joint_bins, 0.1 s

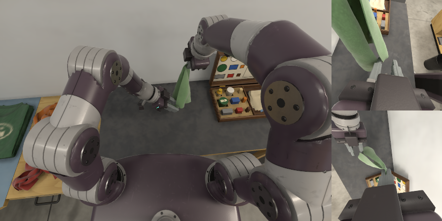R joints -13 -15 40 91 -1 39 -85, 462 -97 394, 42 9 -90, 89 13 43, 2. L joints -12 13 54 89 79 45 -146, 397 -43 194, 2 -71 -70, -100 -2 -1, 30. Torso joints 836. Base. Head 0 60. Camera 8 0 834, 50 0 -87, 0 -100 0

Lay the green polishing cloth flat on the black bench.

128 128 128 128 128 128 128 13 125 130 128 125 129 127 129 31 128 128 128 128 128 128
